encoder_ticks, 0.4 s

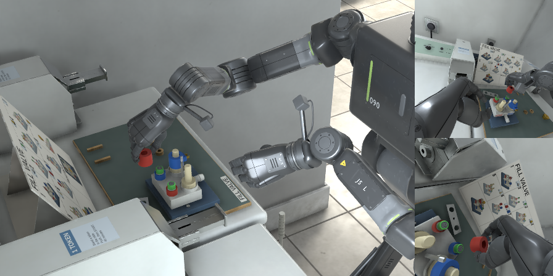R joints 54 36 -38 99 28 -92 12, 568 -272 130, 8 -37 -93, 97 22 -1, 19, tips 15 22 124, 16 67 126, 6 45 62, -10 43 56, -22 42 51. L joints 68 37 -69 127 36 -60 116, 430 -42 214, 7 -81 -58, -100 -8 0, 6, tips 15 -31 124, 15 -63 126, 6 -43 74, -10 -40 66, -21 -39 59. Torso joints 374. Base. Camera 1008 991 1141, -35 -73 -59, -89 46 -3
2660,2452,1614,3169,2368,1003,2185,19,15,22,124,16,67,126,6,45,62,-10,43,56,-22,42,51,2826,2471,1263,3492,2460,1369,3363,6,15,-31,124,15,-63,126,6,-43,74,-10,-40,66,-21,-39,59,374,0,0,2048

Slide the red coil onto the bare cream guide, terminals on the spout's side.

2687,2401,1590,3167,2287,889,2298,4,17,33,122,16,58,123,6,44,63,-10,44,56,-22,42,51,2826,2471,1263,3492,2460,1369,3363,7,16,-31,124,15,-62,125,6,-43,74,-10,-40,66,-21,-39,59,374,0,0,2048
